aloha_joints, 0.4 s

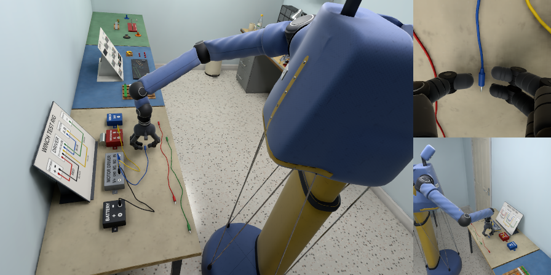R joints 58 36 -84 90 -77 -29 123, 716 -218 25, 2 -6 -100, 96 29 0, 24, tips 0 -24 159, 15 23 160, -15 23 160. Torso joints 932. Base. Camera 407 807 1017, -1 -77 -64, -99 -9 13
[1.016, 0.636, -1.471, 1.564, -1.352, -0.499, 2.142, 0.16, 0.000, -0.024, 0.159, 0.015, 0.023, 0.160, -0.015, 0.023, 0.160, 0.932, 0.000, 0.000, 0.000]

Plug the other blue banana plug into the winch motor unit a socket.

[1.036, 0.633, -1.510, 1.560, -1.324, -0.483, 2.127, 0.14, 0.000, -0.023, 0.159, 0.015, 0.022, 0.160, -0.015, 0.022, 0.160, 0.932, 0.000, 0.000, 0.000]
